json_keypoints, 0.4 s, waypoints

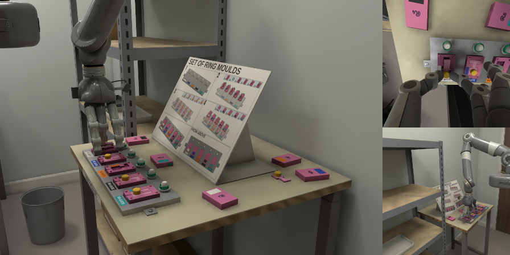R 313 156 58, 0 -4 -100, 1 -100 4, 12, tips 0 -18 176, 30 94 176, 0 17 178, -30 98 175. Base. Camera 95 -827 376, 45 85 -28, 89 -46 0
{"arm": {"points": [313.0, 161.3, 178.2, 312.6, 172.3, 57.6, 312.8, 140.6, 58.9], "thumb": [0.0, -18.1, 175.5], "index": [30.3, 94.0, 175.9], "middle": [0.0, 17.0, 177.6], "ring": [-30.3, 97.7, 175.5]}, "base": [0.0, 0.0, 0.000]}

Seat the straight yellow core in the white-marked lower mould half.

{"arm": {"points": [313.5, 161.3, 176.6, 313.4, 166.8, 56.3, 313.6, 146.8, 57.0], "thumb": [0.0, -11.3, 173.2], "middle": [0.0, 6.1, 174.2], "ring": [-30.3, 97.4, 175.7]}, "base": [-0.2, 0.0, 0.000]}
